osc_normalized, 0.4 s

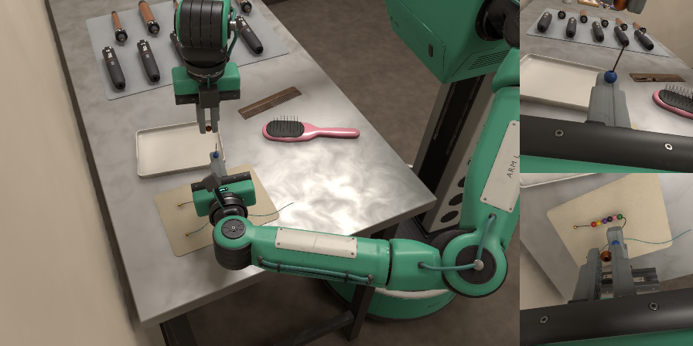R 633 114 196, 8 1 -100, -99 11 -8, 11. L 630 127 115, -9 -99 -6, -100 9 4, 0. Base. Camera 716 741 789, -18 -62 -76, -95 31 -3

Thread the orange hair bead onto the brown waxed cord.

[-0.054, 0.086, -0.007, 0.001, -0.007, 0.001, 0.85, 0.000, 0.000, 0.000, 0.000, 0.000, 0.000, 1.00, 0.000, 0.000, 0.000]
